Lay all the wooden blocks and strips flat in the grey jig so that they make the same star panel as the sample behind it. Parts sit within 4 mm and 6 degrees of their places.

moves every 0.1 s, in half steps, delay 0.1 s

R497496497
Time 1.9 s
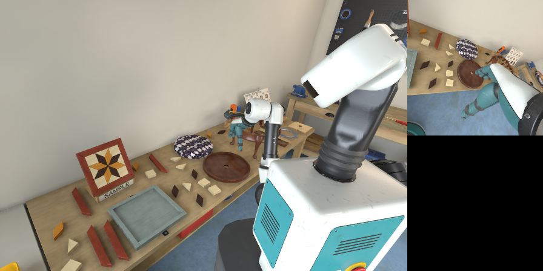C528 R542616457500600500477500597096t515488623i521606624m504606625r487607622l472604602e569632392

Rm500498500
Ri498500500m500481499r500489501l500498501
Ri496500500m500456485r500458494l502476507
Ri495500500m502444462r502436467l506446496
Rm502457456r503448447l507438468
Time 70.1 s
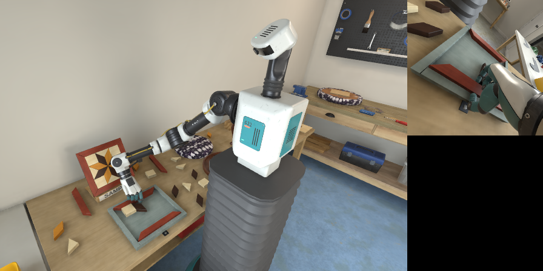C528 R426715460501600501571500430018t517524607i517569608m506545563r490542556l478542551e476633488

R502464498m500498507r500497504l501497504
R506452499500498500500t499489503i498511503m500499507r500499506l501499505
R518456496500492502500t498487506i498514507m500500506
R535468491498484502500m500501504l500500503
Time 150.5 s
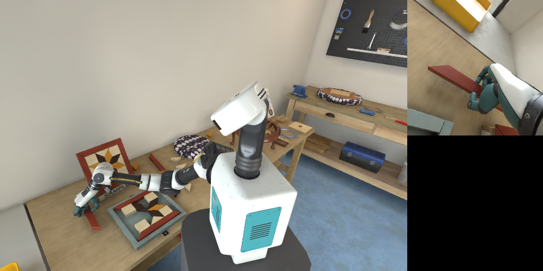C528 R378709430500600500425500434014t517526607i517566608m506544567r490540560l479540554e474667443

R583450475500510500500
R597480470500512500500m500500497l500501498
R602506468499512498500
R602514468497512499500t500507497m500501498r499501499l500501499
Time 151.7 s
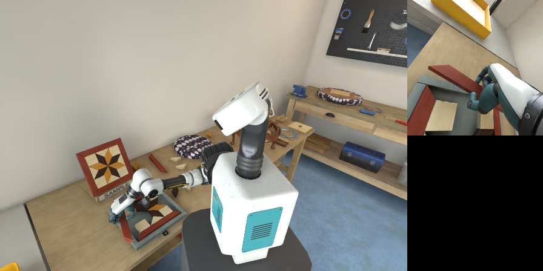C528 R424705417499600500413499450014t517526607i517566608m506545562r490543555l478542551e516668463

hold
hold
hold
R498498496
hold
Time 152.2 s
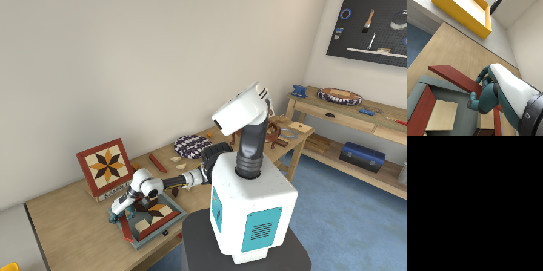C528 R423705417500600500413500450014t517526607i517566608m506545562r490543555l478542551e516668463

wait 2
R501498497
B498498501
B493495504
B488492506
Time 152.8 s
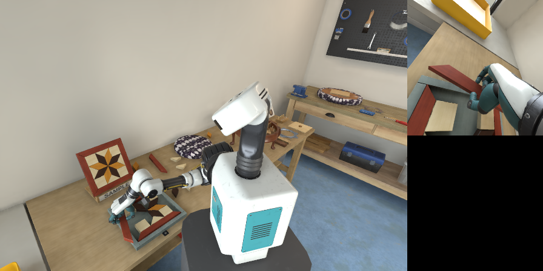C528 R423705417500600500413500450014t517526607i517566608m506545562r490543555l478542551e516669463

B483488509
B479485511
B474482513
B471479515
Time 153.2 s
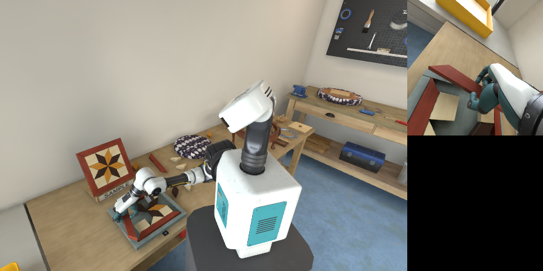C528 R427705420500600500415500448014t517526607i517566608m506545562r490543555l478542551e518668469

R501496497 B467476518
B464474519
B461472520
B460471521
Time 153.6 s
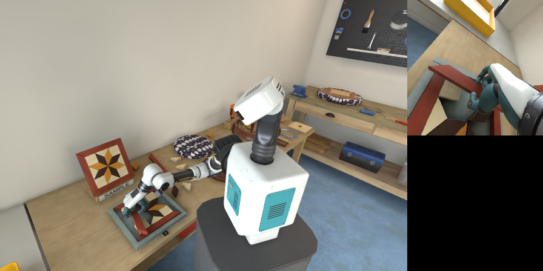C528 R435705427500600500417500444014t517526607i517566608m506545562r490543555l478542551e524669480

B458469522
B458469522
B458469522
B458470523
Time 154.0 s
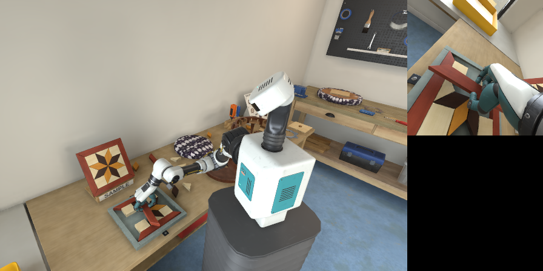C528 R445705438500600500421500439014t517526607i517566608m506545562r490543555l478542551e530669496

B458470522
B461471521
B464473519
B466475518
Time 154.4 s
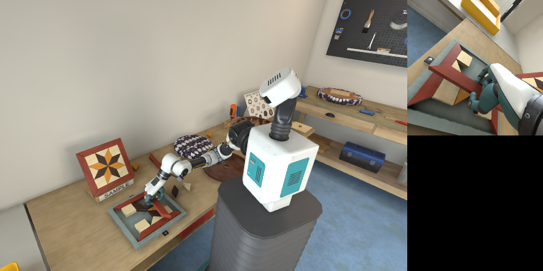C528 R454705448500600500425499434014t517526607i517566608m506545562r490543555l478542551e535669511

B468478516
B473481514
B477483513
B482487510
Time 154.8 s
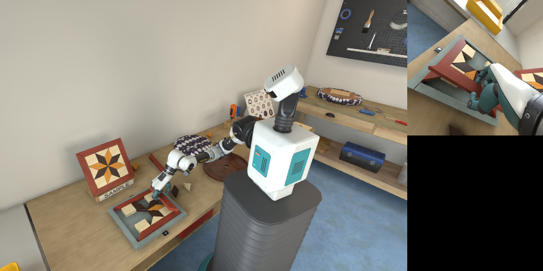C528 R460705457500600500428500431014t517526607i517566608m506545562r490543555l478542551e538669523

B486490507
B491494504
hold
hold
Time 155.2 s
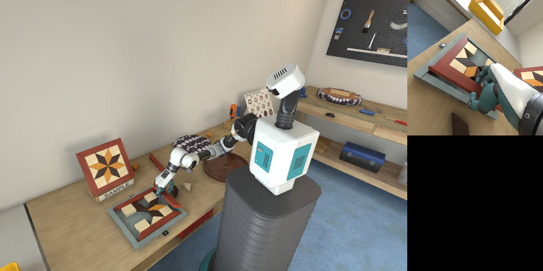C528 R463705461500600500430499429014t517526607i517566608m506545562r490543555l478542551e540669529

hold
hold
hold
hold
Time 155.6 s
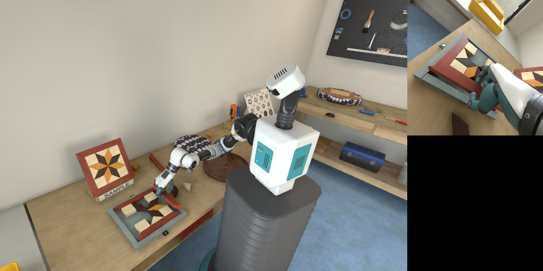C528 R463705460500600500430500429014t517526607i517566608m506545562r490543555l478542551e540669529

hold
hold
R499516496497498494500
R499534494494498491500
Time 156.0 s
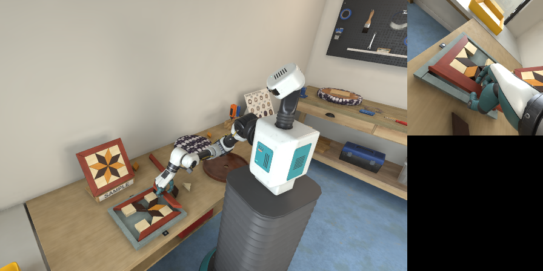C528 R463705461500600500430500429014t517526607i517566608m506545562r490543555l478542551e540669529

R499534496
R501520496
R499510496
R497508494
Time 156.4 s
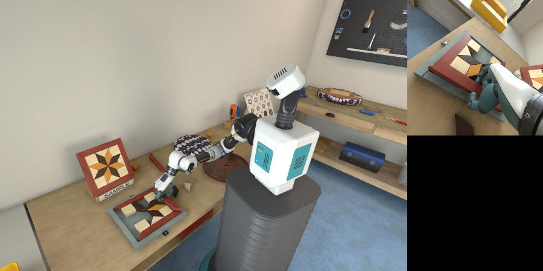C528 R463711460504600497430501428014t517526607i517566608m506545562r490543555l478542551e540671527

R497508496
R500510498
R502510498
R502508498t500505498i501495498
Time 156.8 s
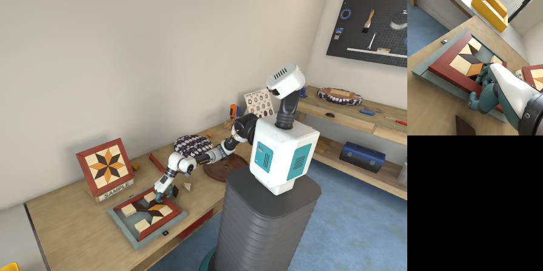C528 R462713460504600497430501428014t517526607i517566608m506545562r490543555l478542551e541673525

Rt500502499i500498499
R500502498t500499500i500501500
Rt500497500i500503500
hold
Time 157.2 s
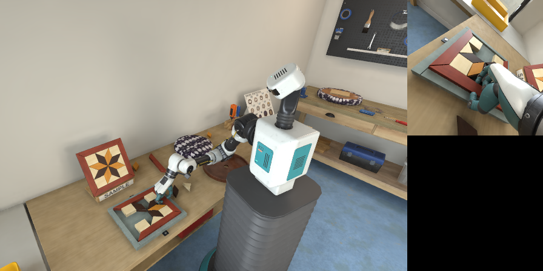C528 R462715460504600497430501428015t517526607i517567608m506545562r490543555l478542551e542674524

R502498500
Rm500499502r500499502l500499501
Rt500501500m500499506r500498504l501498503
Rr500497505l501497504
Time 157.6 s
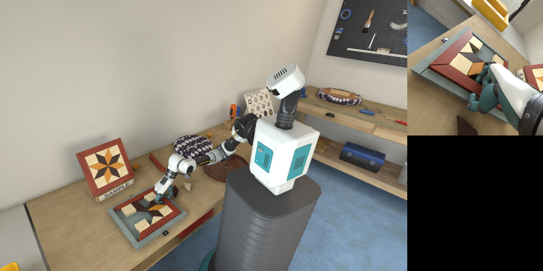C528 R462715460504600497430501428019t517523607i517569608m506545563r490543556l478542551e542674524

R502494498m500500506r500499506l501499505
R502476498m500500506r500499504
R500458498t499495500i499506500m500500505l500499503
R497450505503506504500t499493500m500500504r500500502l500500502
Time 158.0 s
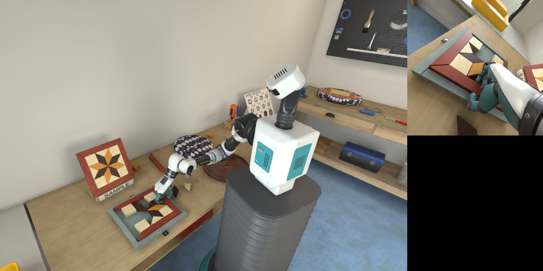C528 R462714460504600497430501428017t517524607i517569608m506544570r490541562l479540557e542673524

R494456511505512507500t499494500r500500502l500500502
R487468520505522507500r500500502
R479478530503530504500r500500502
R474486537500536500500
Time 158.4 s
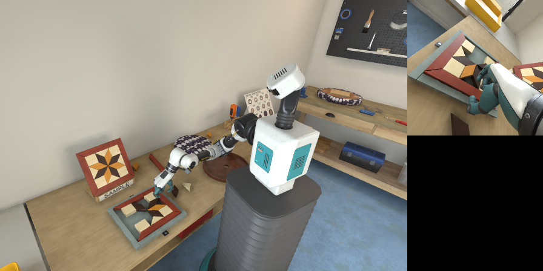C528 R461705462500600499425500434027t516518607i516575608m506544574r490540565l478539559e539669529

R471486543500540500500
R469486544500540500500
R469484546502540500500
R466486548502540500500
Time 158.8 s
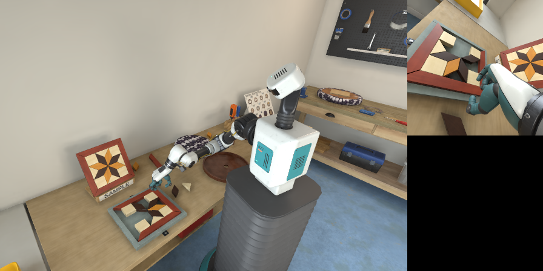C528 R455703470500600499411500455027t516518607i516575608m506544574r490540566l478539559e537663535

R462484551502538500500
R459486556500538500500
R456484562500540502500
R449484569500540502500
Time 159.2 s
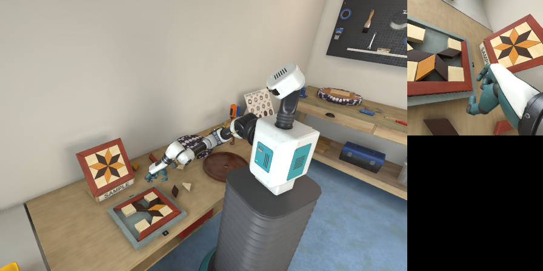C528 R448700481500600500402500480027t516518607i516575608m506544574r490540566l478539559e532655540

R444484574502538500500
R435484582502534500500
R431484585500528500500
R429488587
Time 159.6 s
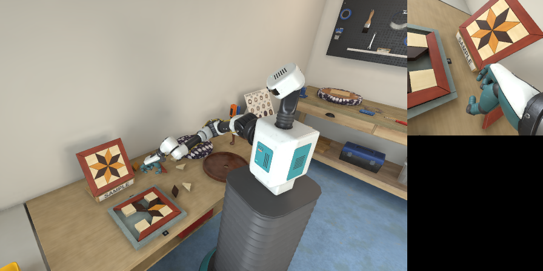C528 R437698496500600500400500506027t516518607i516575608m506544574r490540566l478539559e525643545

R429496585
R429508583502492502500
R428518581502482502500
R433522572502472502500
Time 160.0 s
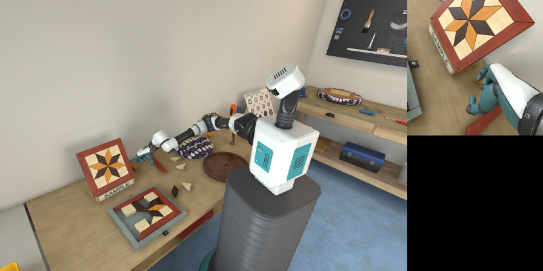C528 R422698513500600500401500511027t516518607i516575608m506544574r490540566l478539559e520637545

R438524565500466500500
R448526551500462502500
R456530542500460502500
R468534530502466502500
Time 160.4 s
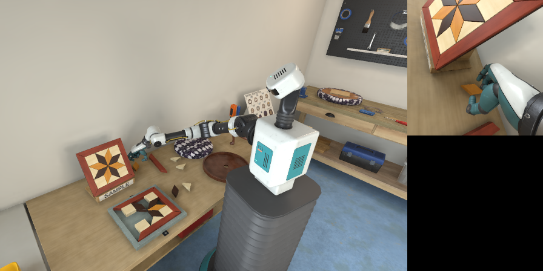C528 R410703527501600500400501490027t516518607i516575608m506544574r490540566l478539559e514646537

R479532518500476502500
R491522508500486502500
hold
hold
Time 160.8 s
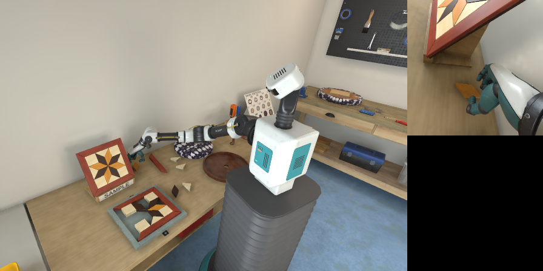C528 R405710532500600499404500472027t516518607i516575608m506544574r490540566l478539559e506649527

hold
hold
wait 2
R504492499
hold
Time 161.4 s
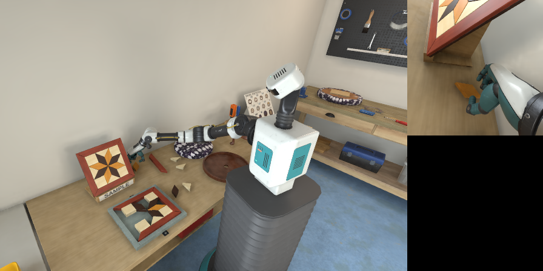C528 R405710532500600500404500472027t516518607i516575608m506544574r490540566l478539559e506649527

hold
hold
R504514497
R504532497500502500500
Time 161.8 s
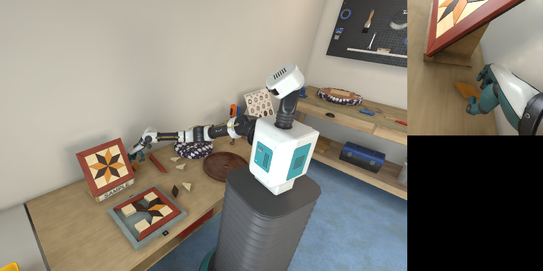C528 R405709532500600500404500472027t516518607i516575608m506544574r490540566l478539559e506649528

R504536497
R504524499t501505500i501495500
R504510499
R504502499i500494500
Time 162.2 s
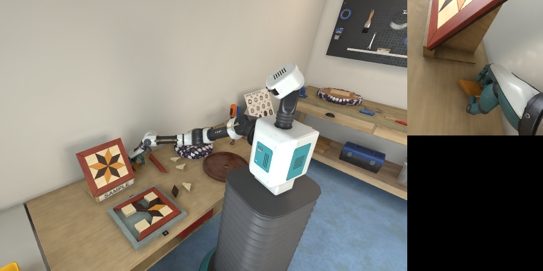C528 R405716532500600500404500473024t517520607i517573608m506544574r490540566l478539559e505651524

Ri500496500
Rt499498499i500498499
Rt499501499i501496498m500500498r500500499l500500499
Rt500504498i501495497m500500497r500500497l501500497
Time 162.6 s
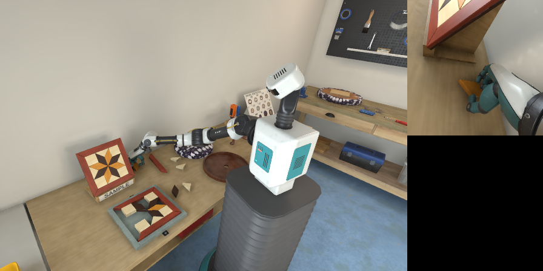C528 R405717532500600500404500473021t517520607i517570608m506544574r490540566l478539559e505652523

Rt500506499i501495498
R504484497t500507498i501493498m500500497r500500497
R504464497m500500497r500500497l501500498
R502436498m500500497l500500498
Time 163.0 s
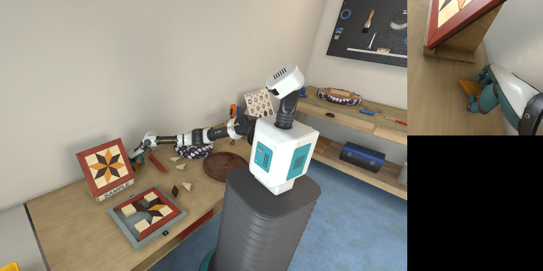C528 R405716532500600500404500473021t517521607i517570608m506544571r490540563l479539556e505652523

R502410498m500500497r500500497l500500498
R501394496i501492497m500500497r500500497l500500498
R501384494
R498380490m500500497r500501497l500501498
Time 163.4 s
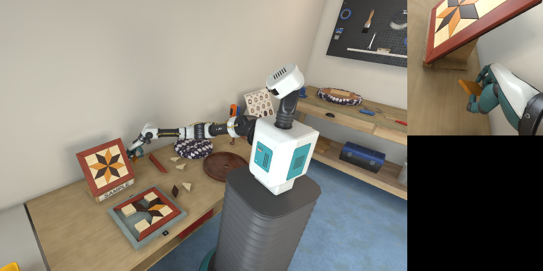C528 R404699531500600500404500473021t517522607i517570608m506544567r490540559l479540554e507646531

R496380490
R496378490
R498378490m500501498r499501499l500501499
R498378486500502500500
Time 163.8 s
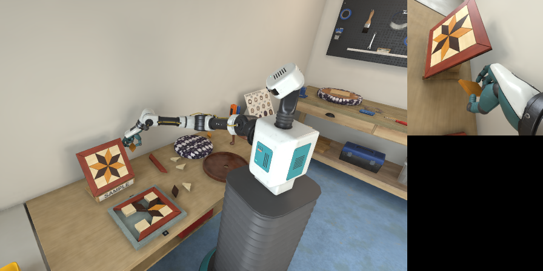C528 R403676530500600500404500473021t517522607i517570608m506544564r490541557l479541552e507634538

R494382479
R491394461r500502499l500501499
R493412436
R501438411
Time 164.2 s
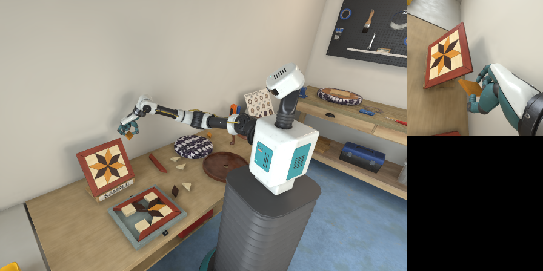C528 R401654524500600500404500474021t517522607i517570608m506545563r490542556l478542551e502630535

R515462396502498500500
R529494394500496500500
R537530405500496500500
R542560414500496500500
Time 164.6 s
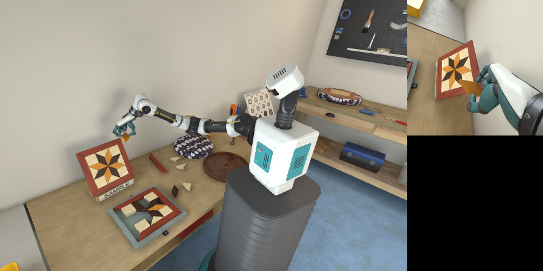C528 R404649505500600500404500472021t517522607i517570608m506545563r490543556l478542551e497636527

R543572420500496500500
R546574421498494498500
R548576423
R550576425500494500500
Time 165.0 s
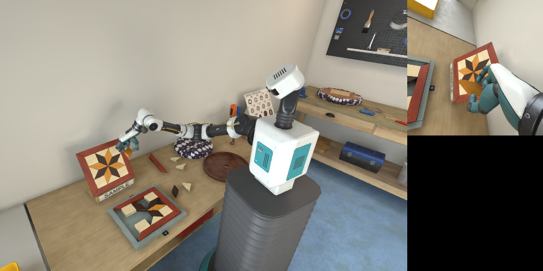C528 R412664489500600500405500469021t517522607i517570608m506545563r490543556l478542551e502645526

R552576424500494500500
R554574426500494500500
R555574428500496500500
R555574430500496500500
